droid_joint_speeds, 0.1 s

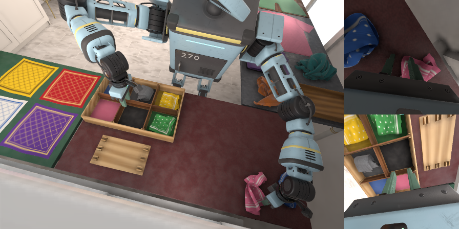R joints 144 59 -122 121 101 -78 -33, 419 -289 203, 1 1 -100, 100 -1 1, 30. L joints 94 37 -81 41 76 -70 -136, 653 452 18, 14 9 -99, 61 -79 1, 36. Torso joints 443. Base. Camera 785 -43 793, -51 -4 -86, -22 97 9

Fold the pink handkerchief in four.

[0.00, 0.00, 0.00, 0.00, 0.00, 0.00, 0.00, 0.73, -0.02, -0.02, 0.00, -0.04, 0.00, 0.02, -0.02, 0.67, 0.000, 0.000, 0.000, 0.00]
